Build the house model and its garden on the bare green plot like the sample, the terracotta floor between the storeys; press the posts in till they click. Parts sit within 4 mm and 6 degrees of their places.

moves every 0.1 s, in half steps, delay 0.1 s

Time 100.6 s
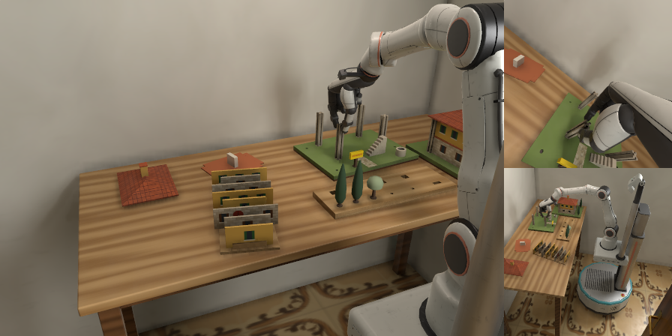C526 R562620555500600502461498592009t521545676i522589678m509561599r486558588l469557579e591532425

R501472496m500500503r500500503
R501480498m500500503r500500503l500500502
R498486499m500500503
Rr500499502
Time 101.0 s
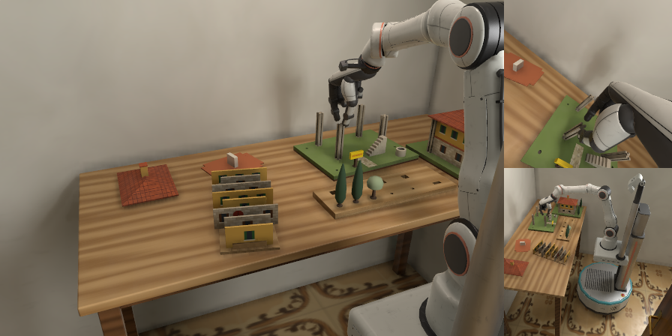C526 R562615555500600503461498592010t522544676i522589678m509562603r486558592l470555584e591531424

R501496498m499500501l501500500
hold
hold
Ri501500500
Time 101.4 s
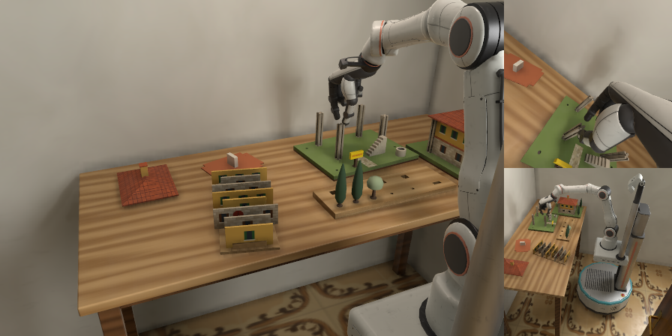C526 R562614555500600502461498592010t521544676i522589678m508562605r486557594l470555584e591531424

Rt500504500i502495500
Ri501495500
Rt500504500i501495500
Rt500504500i500495500
Rt500504500i500495500
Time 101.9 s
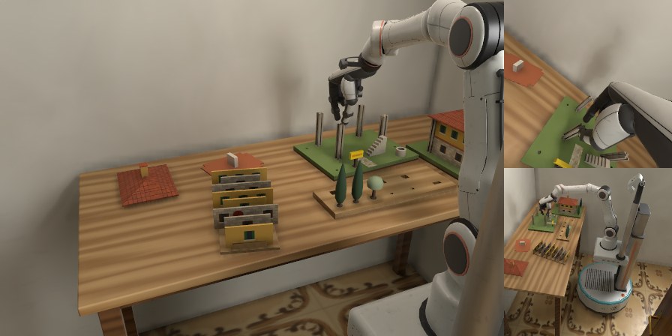C526 R562614555500600502461498592003t522548676i524584678m508562605r486557594l470555584e591531424

Rt500504500
Rt500504500
Rt500502499i500496499m501500500
Rt500510497i501488496m501500497r500501497l500501498
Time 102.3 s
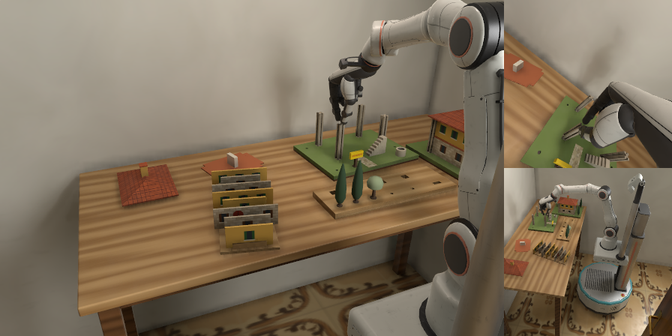C526 R562614555500600502461498592000t522553676i524579678m508562605r486557594l470555584e591531424

Rt500501500i500498500m501500500r500501500l500501500
Rt501507498i501494498m500500498r500501498l500501498
Rt500501500i500501500m500500495r500500496l501501496
R500496500499500502500t499498501i499504501m500500502r500499501l501499501
R500498500497500500500m500500503r500500503l500500502
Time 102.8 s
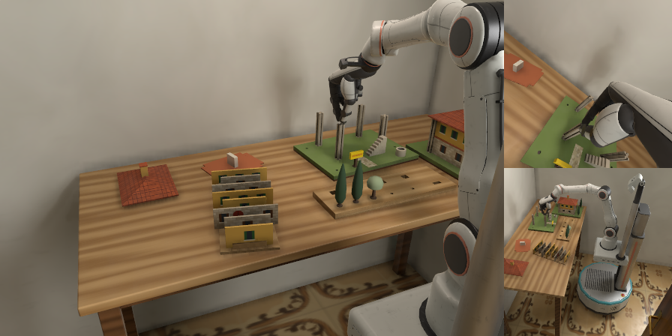C526 R562614555500600502461498592000t522556675i524574677m509562602r486558591l470556582e591531424

R502502501497500500500m500500503r500500503
R500504500497500500500m500500501r500500501l500500501
R500506500
R498510499
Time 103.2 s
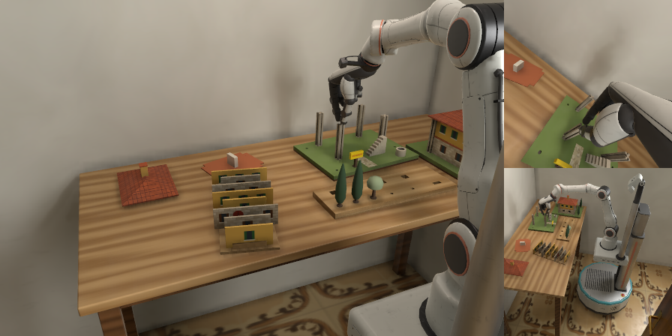C526 R562614556500600500461500592000t521554677i523578678m509562604r486557593l469556584e591532426

R500514497
R501514498
R501520498t501500500
R503528497
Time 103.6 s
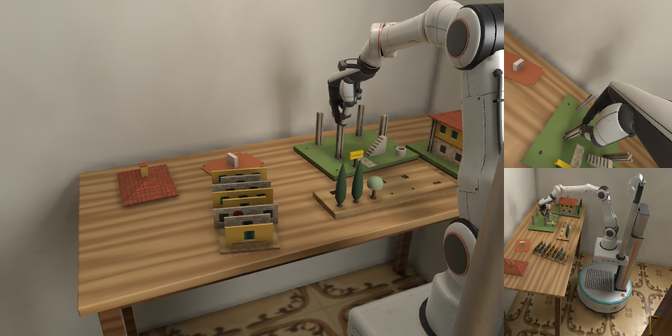C526 R561616556500600501461499592000t521554676i523579678m509561605r486557594l470556584e591532426

R501530496
hold
R500528497t500498501
hold
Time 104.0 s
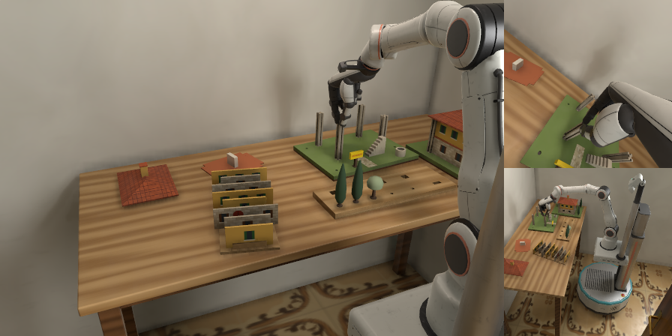C526 R561617556500600501461499592000t521555676i523580679m509561605r486557594l470556584e591532426

hold
R501508496i500498499
R501492496t500497502
R501482498
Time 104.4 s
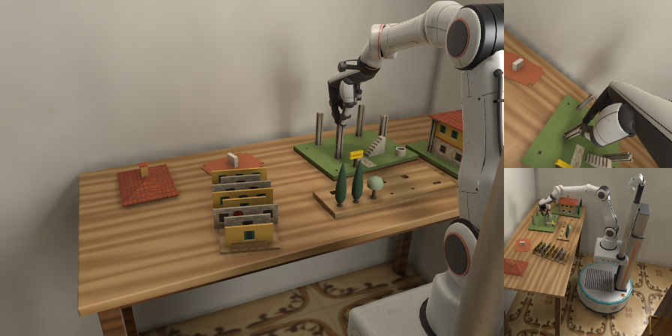C526 R561616556500600500461500592000t522555676i523580678m509561605r486557594l470556584e590532426

R501474498
R501478498t500501499i500501500
R501486498t500502499i500501501
R501494498
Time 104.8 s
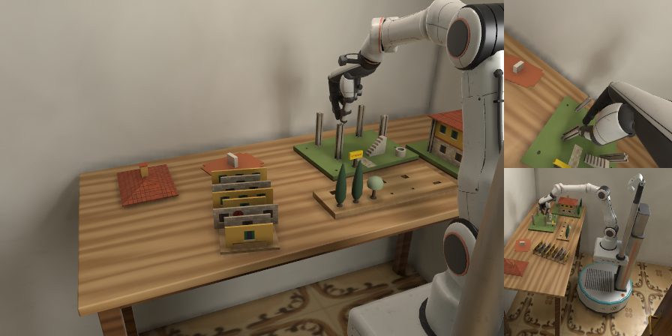C526 R561613556500600500461500592000t522553678i523578678m509561605r486557594l470556584e591532425

hold
hold
hold
R504500477500496500500t500496500i500503500
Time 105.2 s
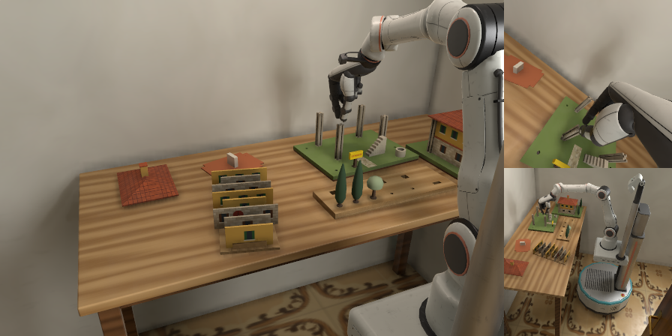C526 R561612556500600500461500592000t522554677i523579679m509561605r486557594l470556584e591532425

R510500453500490500500t500491500i499509500
R515498428502486501500t500486500i498514500
R518500412500480500500t500483500i499517500
R520504401497478500500t500482500i499518500
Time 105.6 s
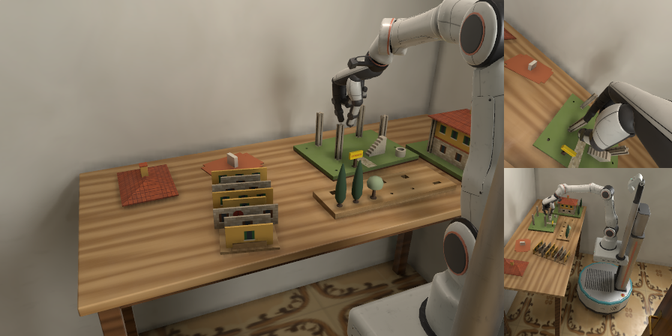C526 R564612544500600501454499589011t522543677i522590679m509562605r486557594l470556584e592529417

R522506399497478500500
R522508399497478500500
R520510395497478500500
R520516398497478500500
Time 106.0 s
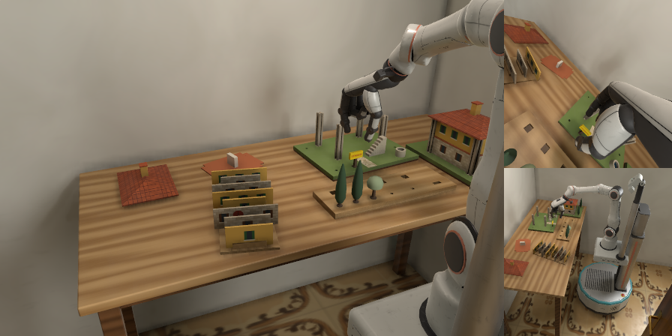C526 R568614522500600502439499580033t521528677i521605679m509561605r486557594l470556584e594526400

R520520401497478500500
R519526408494478500500
R516532418494480500500
R510534443496486499500
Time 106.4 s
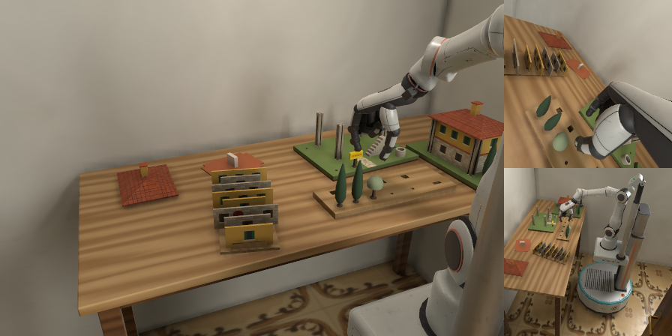C526 R572619502499600502427498569034t521528677i521605679m509561605r486557594l470556584e593526384

R509532463496492499500
R506526481
R504518493497498500500
R503510497
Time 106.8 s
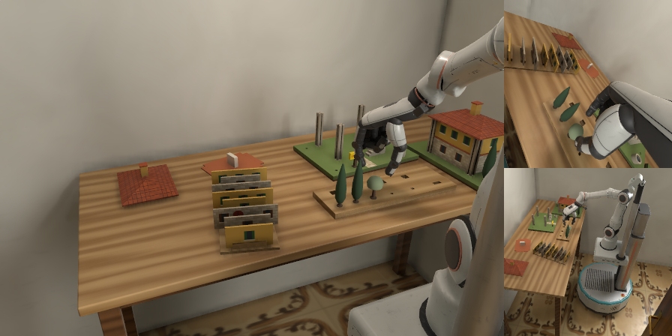C526 R574625494500600501424499565034t521528677i521605679m509561605r486557594l470556584e593526380

R501506498
hold
hold
hold
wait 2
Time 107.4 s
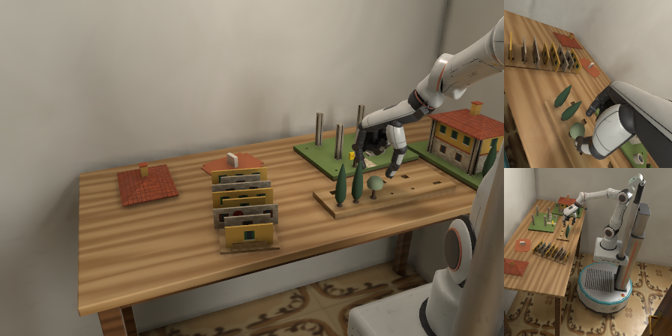C526 R574627494500600500424500565034t521528677i521605679m509561605r486557594l470556584e593526381

R500502500
hold
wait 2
R503514500
R504528498
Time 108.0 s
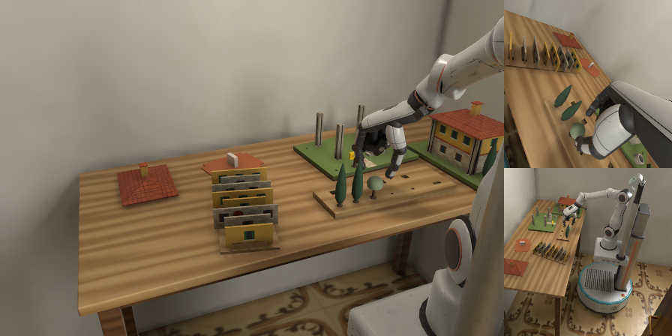C526 R574627494500600500424500565034t521528677i521605679m509561605r486557594l470556584e593526381

R501536498
R500534500
R500528500
R501520498
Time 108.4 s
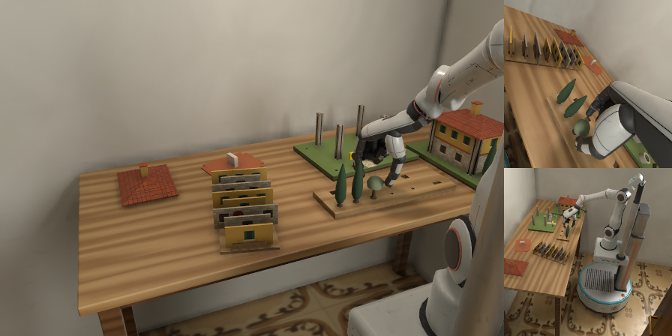C526 R574634494500600500424500565034t521528677i521605679m509561605r486557594l470556584e593526384

R501510498
hold
R500498500
hold
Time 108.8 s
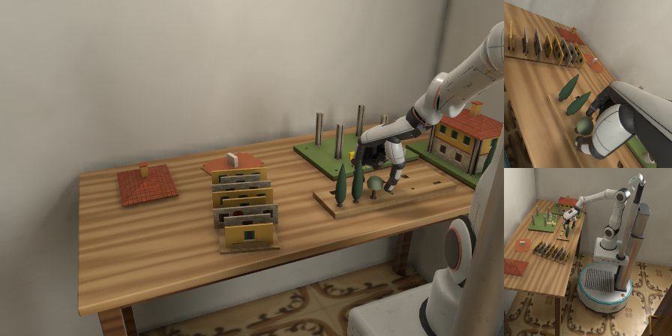C526 R574637494500600500424500565034t521528677i521605679m509561605r486557594l470556584e593526385

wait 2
Rt500508500i500493500
hold
Ri500493500
Rt500505500i500493500
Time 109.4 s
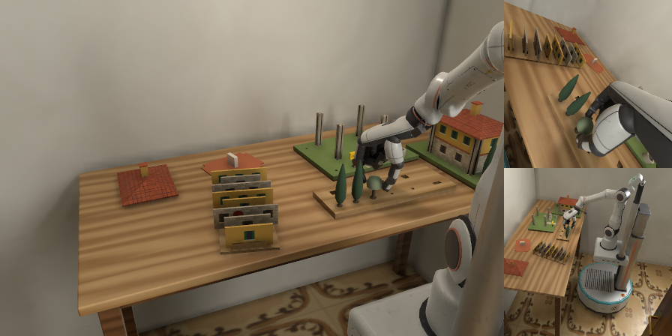C526 R574637494500600500424500565024t522535677i522599679m509561605r486557594l470556584e593526385

Rt500504500i500493500
Rt500501499i500496499
Rt500505498i500494498m500500498r500500498l501500499
Rt500508498i501492498m500499495r500500496l501501496
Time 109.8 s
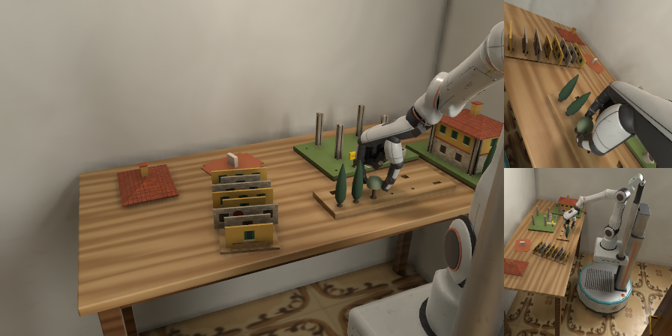C526 R574637494500600500424500565022t521535677i521596679m509561605r486557594l470556584e593526385

R500492500i501493498r500500496
R500480500t501509498i501493498m500500495r500500496l501501496
R502464501m500500495r500500496l501501497
R503450505t501508499r500500496l500501497
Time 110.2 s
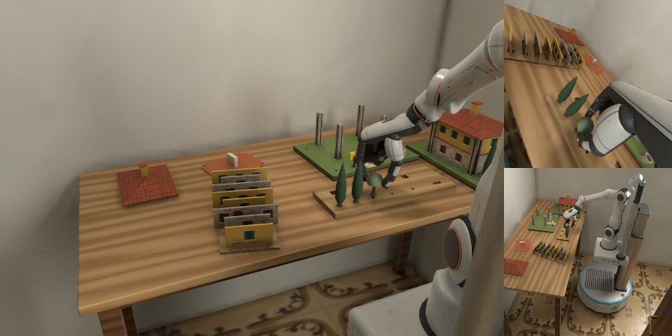C526 R574634494500600500424500565020t521536676i522595678m509561599r486557589l470557580e593526384

R510438522500504500500m500500496r500501496l500501497
R523430547500508500500i501492499m500500496r499501496l500501497
R534440570499512502500
R541460587499516502500m500501496r499501496l500501497
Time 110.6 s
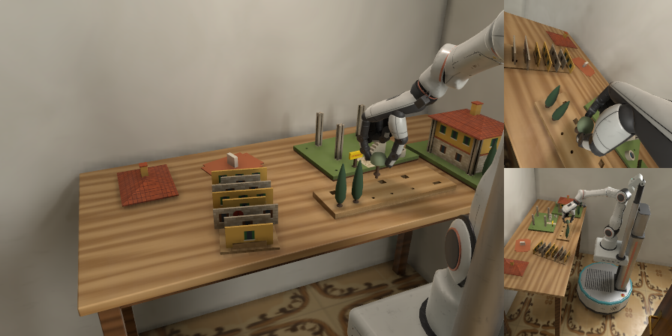C526 R577620501500600501426499568020t521536677i522596678m510561593r486558584l470558575e593526383

R546478593498518499500
R547486595501518498500
R548490597503518500500m500502498r500502499l500501499
R548490597503518500500
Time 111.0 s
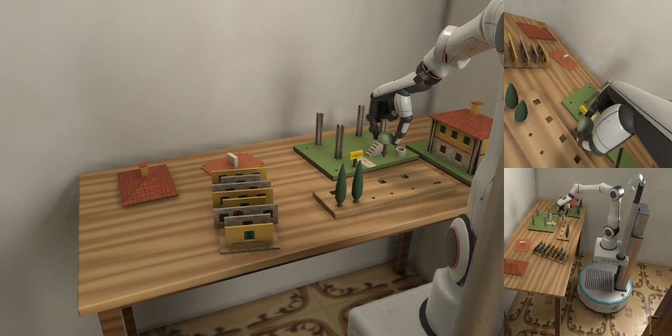C526 R587615522499600499436500577021t521536677i522595678m510562590r486558581l469559573e595526399

R548490597501518498500
R547490595501518498500r500502499
R548490597504520498500
R548490597504520498500
